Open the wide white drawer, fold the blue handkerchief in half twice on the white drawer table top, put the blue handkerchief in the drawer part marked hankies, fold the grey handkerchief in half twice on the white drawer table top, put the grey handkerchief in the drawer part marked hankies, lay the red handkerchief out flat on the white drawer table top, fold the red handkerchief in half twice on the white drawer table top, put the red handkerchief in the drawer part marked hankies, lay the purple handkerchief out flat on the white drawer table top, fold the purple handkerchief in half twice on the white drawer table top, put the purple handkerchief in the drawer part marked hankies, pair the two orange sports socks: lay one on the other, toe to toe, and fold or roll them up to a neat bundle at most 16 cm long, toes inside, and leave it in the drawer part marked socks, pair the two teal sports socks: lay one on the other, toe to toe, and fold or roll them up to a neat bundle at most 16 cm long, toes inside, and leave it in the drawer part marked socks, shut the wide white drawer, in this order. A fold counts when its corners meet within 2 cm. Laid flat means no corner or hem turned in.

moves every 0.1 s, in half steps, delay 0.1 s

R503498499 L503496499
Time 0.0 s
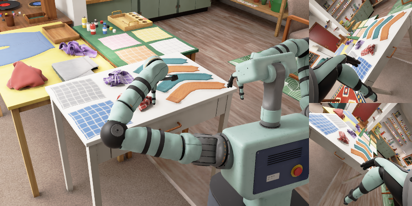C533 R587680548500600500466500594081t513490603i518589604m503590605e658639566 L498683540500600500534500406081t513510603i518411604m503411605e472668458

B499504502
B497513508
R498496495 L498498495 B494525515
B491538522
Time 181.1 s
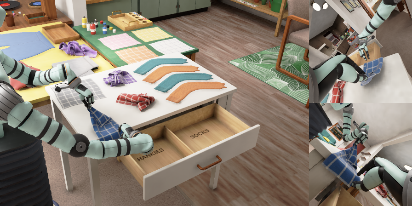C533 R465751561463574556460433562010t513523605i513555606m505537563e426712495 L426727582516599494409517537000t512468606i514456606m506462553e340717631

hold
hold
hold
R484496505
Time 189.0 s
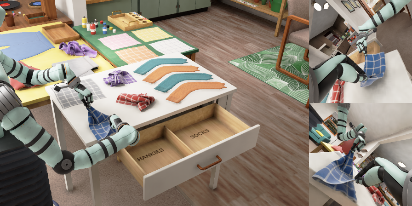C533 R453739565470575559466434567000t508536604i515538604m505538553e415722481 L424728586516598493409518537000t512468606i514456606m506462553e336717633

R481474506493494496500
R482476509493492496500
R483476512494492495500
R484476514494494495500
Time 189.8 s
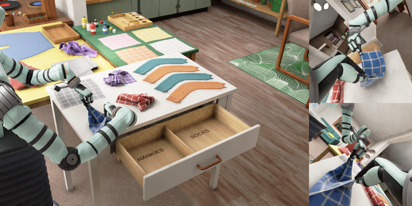C533 R447728570470583547455445570000t508536604i515538604m505538553e421717482 L424728586516598493409518537000t512468606i514456606m506462553e336717633

hold
hold
hold
hold
R503504499
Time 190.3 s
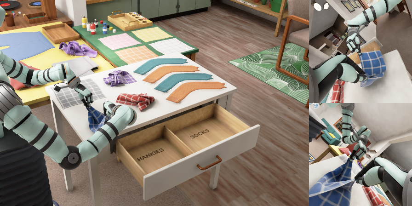C533 R447728570470583546455445570000t508536604i515538604m505538553e421717483 L424728586516598493409518537000t512468606i514456606m506462553e336717633

R509508500
R513512500502500501500
R519514498
R519516498503500499500
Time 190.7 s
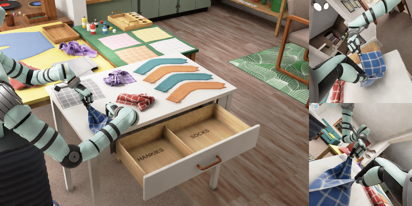C533 R450730570469583547455444569000t508536604i515538604m505538553e422716485 L424728586516598493409518537000t512468606i514456606m506462553e336717633

R518518500504500500500
R516518499504502502500
R516518499504502502500
R514520498504500502500
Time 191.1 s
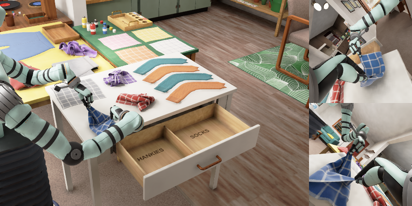C533 R455734571468581550456441568000t508536604i515538604m505538553e423716488 L424728586516598493409518537000t512468606i514456606m506462553e336717633

R513522497504500502500
R513522497505502503500
R513522497505502503500
R510522498504500502500
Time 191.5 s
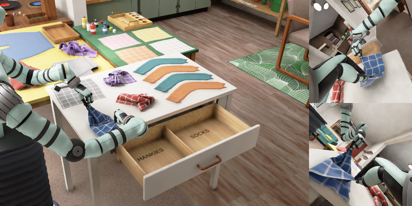C533 R458739571466578552458437566000t508536604i515538604m505538553e423715490 L424728586516598493409518537000t512468606i514456606m506462553e336717633

R508522497502500501500
R504522497
R502522496
R499518497
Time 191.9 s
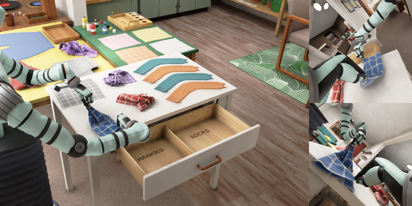C533 R461744571465577554458436564000t508536604i515538604m505538553e425713495 L424728586516598493409518537000t512468606i514456606m506462553e336717633

R497512496
hold
hold
hold
hold
